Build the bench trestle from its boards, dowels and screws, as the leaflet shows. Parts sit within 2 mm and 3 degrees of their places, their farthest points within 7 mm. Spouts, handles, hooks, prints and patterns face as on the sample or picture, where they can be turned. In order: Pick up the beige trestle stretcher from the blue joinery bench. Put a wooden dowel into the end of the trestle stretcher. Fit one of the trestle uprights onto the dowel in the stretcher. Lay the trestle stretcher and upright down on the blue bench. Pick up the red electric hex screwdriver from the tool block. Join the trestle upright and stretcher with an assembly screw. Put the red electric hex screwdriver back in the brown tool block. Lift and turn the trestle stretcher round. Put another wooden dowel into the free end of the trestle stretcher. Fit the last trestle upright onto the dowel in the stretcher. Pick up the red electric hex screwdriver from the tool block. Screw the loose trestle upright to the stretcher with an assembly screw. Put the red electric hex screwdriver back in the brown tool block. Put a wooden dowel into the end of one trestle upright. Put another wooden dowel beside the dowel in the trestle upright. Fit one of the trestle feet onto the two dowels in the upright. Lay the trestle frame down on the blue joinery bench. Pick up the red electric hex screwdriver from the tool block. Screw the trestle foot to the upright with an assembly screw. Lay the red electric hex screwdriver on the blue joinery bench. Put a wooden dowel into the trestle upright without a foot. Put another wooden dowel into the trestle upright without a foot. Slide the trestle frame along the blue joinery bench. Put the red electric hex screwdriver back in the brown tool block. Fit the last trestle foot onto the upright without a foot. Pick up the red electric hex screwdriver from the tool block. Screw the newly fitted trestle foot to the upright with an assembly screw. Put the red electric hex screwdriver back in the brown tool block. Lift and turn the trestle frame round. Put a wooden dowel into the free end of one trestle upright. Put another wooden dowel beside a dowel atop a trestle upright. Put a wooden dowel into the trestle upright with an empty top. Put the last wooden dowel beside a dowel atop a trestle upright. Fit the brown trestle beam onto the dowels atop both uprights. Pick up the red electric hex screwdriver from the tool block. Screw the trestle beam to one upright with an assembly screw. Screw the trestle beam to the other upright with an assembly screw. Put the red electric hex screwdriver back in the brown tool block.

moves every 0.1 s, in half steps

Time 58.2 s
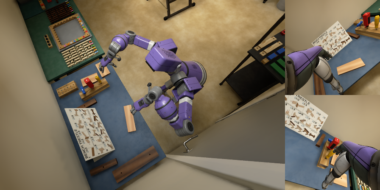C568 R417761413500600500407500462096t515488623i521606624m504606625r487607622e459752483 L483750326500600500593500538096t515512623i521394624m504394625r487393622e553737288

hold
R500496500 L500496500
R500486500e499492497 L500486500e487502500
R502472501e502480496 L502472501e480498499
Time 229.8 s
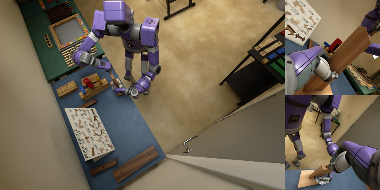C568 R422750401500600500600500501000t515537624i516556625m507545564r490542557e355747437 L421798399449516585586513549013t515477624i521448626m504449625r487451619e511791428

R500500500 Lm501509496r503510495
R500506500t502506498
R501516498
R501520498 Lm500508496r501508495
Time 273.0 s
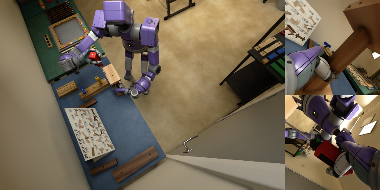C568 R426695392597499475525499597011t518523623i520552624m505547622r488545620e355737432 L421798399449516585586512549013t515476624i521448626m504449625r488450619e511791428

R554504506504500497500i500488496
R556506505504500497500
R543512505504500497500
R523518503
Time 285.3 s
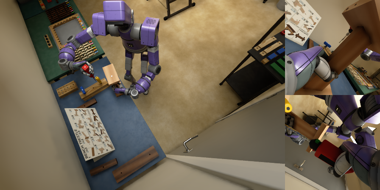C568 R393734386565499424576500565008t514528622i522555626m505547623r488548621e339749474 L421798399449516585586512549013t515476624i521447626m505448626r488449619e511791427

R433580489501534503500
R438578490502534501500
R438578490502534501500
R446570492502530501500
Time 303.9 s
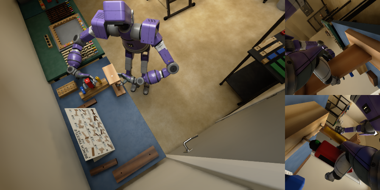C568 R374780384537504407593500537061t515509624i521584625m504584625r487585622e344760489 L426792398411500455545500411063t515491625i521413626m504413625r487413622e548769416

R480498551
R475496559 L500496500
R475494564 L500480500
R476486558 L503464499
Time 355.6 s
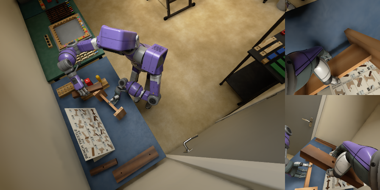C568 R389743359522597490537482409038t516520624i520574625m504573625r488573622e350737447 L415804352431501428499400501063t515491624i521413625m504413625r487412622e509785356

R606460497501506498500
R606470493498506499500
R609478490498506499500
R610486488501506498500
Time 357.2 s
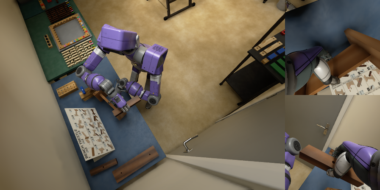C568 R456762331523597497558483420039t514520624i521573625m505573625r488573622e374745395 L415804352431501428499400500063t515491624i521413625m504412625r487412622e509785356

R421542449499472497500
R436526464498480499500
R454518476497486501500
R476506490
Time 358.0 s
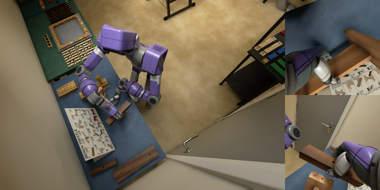C568 R441769323525597500571482432039t514520624i521573625m505573625r488573622e373747397 L415804352431501428499400500063t515491624i521413625m504412625r487412622e509785356

R483512527503498504500
R481518531504498505500t503534489m500490497
R486520526504498502500
R492520516502498501500
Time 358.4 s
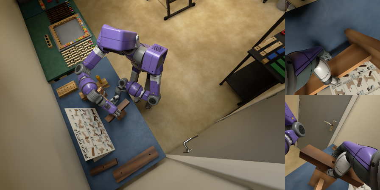C568 R438773328522597503572485433039t515520624i521573625m504573625r488573622e370749402 L415804352430501428499400500063t515491624i521413625m504412625r487412622e509785356

R497518505
R500514500
R500512500
hold
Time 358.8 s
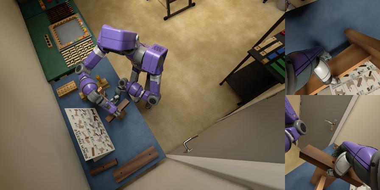C568 R438776329522597503573485433038t514520624i521573625m504573625r488573622e370750403 L415804352431501428499400500063t515491624i521413625m504412625r487412622e509785356

hold
hold
R500510500t505547480i500473491m500486495r500492498
R500516500t506550477i500470490m500485495
R500522500t507553475i499468489m500482495
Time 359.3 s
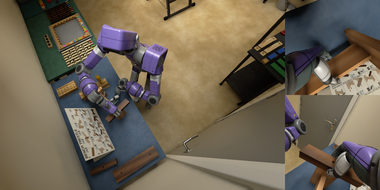C568 R437777329522597502573485433038t515520624i522573625m504573625r487573622e370751403 L415804352431501428499400501063t515491624i521413625m504412625r487412622e509785356

R501524503t506553474
R501528503
R501532503
R502536501t506553474m501482494
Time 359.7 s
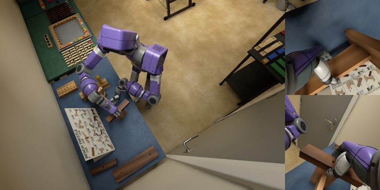C568 R437778329523597502573484433038t515520624i522573625m504572626r487573622e370752404 L415804352431500428499400501063t515491624i521413625m504412625r487412622e509785356

R502538501
hold
R501534503
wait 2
R502524501 Lt501452486m501518497r501508499
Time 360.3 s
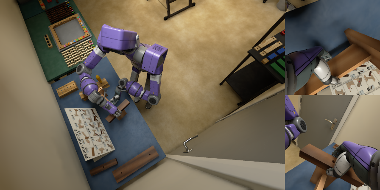C568 R437779329522597502573485433037t516520624i522573625m504573626r487573622e370752404 L415804352431501428499400501063t515491624i521413625m504412625r487412622e509785356

R502516501
R502508501
R501504503t504542484i498475493m500486496r500494499
R501502503t501515497i499491499m500495499r500498500
Rt500499500i501500500m500501500r500501500
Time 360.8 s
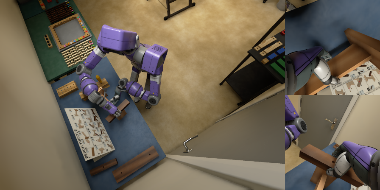C568 R437779329522598503573486433038t515520624i521573625m504573626r487573622e370752403 L415804352430501428499400500063t515491624i521413625m504412625r487412622e509785356

Ri501501500r500501500
Rt501499500i501502500m500502500r500502500
Rt501499500i500502500m500502500r500502500
Rt501494500i500505500m500505500r500506500
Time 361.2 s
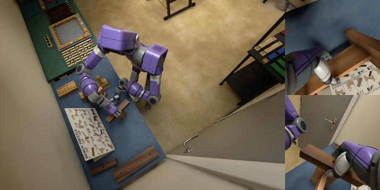C568 R437779329522597503573486433044t515517624i522576626m504575626r487575622e370752404 L415804352431501428499400500063t514491624i521413625m504412625r487412622e509785356

Rt500490499i499511499m500510499r500510500
Rt499491500i499511500m500510500r500510500
Rt499495500i499506500m500506500r500506500
Ri499500500
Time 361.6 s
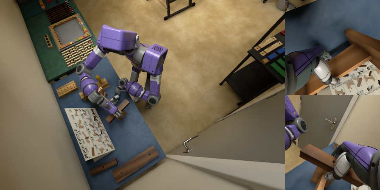C568 R437779329522597503573485433064t515507624i521586625m504586626r487586622e370752404 L415804352431500428499400500063t514491624i521413625m504412625r487412622e509785356

Ri500498500
Rt500501500
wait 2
R496478500e492482498
R488456501497502501500
R478448507487510500500
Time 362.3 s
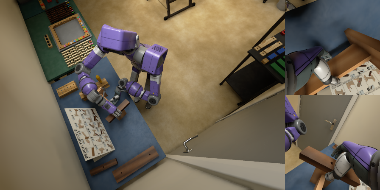C568 R436775329522598502572485433062t515508624i521585625m504586626r487586622e369749404 L415804351431500428499400500063t514491624i521413625m504412625r487412621e509785356

R470454514476516499500
R466458518470520500500
R467464519469520499500
R466468518467520498500
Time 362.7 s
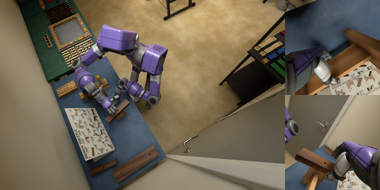C568 R429765331521596479563471428062t515508624i521585625m504586626r487586622e361748415 L415804352431500428499400500063t514491624i521413625m504412625r487412621e509785356

R465472520467518498500
R464476521470518497500 L500498500498500499500
R462478521468520497500
R459480521466520496500
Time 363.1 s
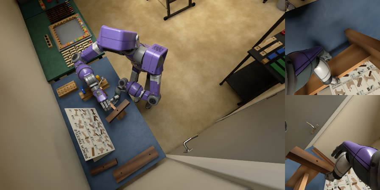C568 R421759335518587454552452429062t515508624i521585625m504586626r487586622e357751430 L415804352430500428499400501063t514491624i521413625m504412625r487412621e509785356

R459484521466518496500
R456488524469518495500 Lt503452486r500508500
R449492527468518497500
R442494533466516500500
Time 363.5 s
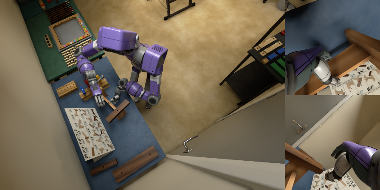C568 R413756338514575435541436435062t515508624i521585625m504586626r487586622e357755449 L415804351430500428499400501063t515491624i521413625m504412625r487412622e509785356

R440498536468512505500
R435500542468510513500
R429504548469508520500
R423506556471508521500
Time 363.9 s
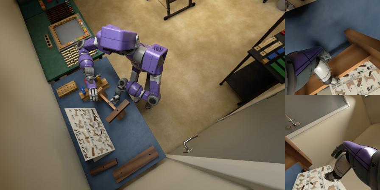C568 R397754348502555416542424451062t515508624i521585625m504586626r487586622e360755469 L415804351430500428499400501063t515491624i521413625m504412625r487412622e509785356

R416506564472506519500
R416504569475506516500
R416504573476506515500
R416500578476506515500
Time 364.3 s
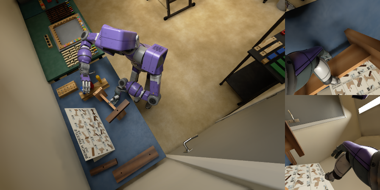C568 R379754362493537407551422465062t515508624i521585625m504586626r487586622e368751488 L415804351430500428499400501063t515491624i521413625m504412625r487412622e509785356

R418496581478504516500
R422494583483498520500
R429492582484490526500
R438492578484486530500
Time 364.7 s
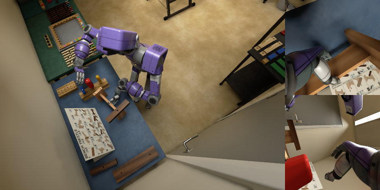C568 R364753379492523403564426477062t515508624i521585625m504586626r487586622e374745499 L415804351430500428499400501063t515491624i521413625m504412625r487412622e509785356

R450494573481488531500
R463496566481490528500
R471500559481492528500
R480506551478492529500
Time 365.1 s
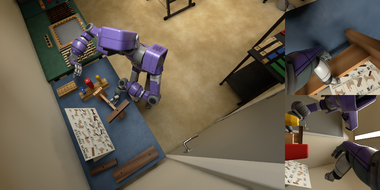C568 R356751394498509400580441493062t515508624i521585625m504586626r487586622e376746501 L415804351430500428499400501063t515491624i521413625m504412625r487412622e509785356

R489510542478492529500
R496518537480488530500
R503524533487484529500
R509532525492480528500
